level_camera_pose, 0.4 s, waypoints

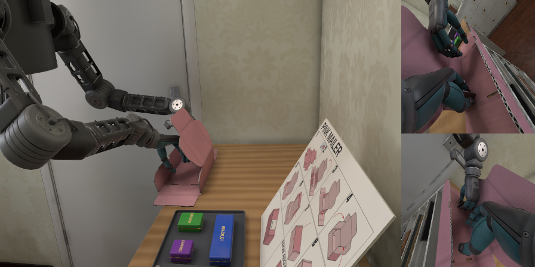R -102 406 1022, 36 93 3, 60 -25 76, 49, tips 15 15 124, 21 79 125, 4 79 125, -13 80 121. L -25 445 1160, 43 90 2, -7 1 100, 0, tips 16 -43 122, 20 -55 124, 4 -55 123, -12 -54 120. Base. Camera 1283, -2 28 96, 100 7 0
R474602505536593503560475576049t500500500i500500500m500500500r500500500 L494611540543590502493501600000t500500500i500500500m500500500r500500500 B500500500

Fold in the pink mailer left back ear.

R473598505549586512569453556048t499501500i500499500m500499500r500498500 L493615540541591503494500600000t502480490i500513495m501504498r500501499
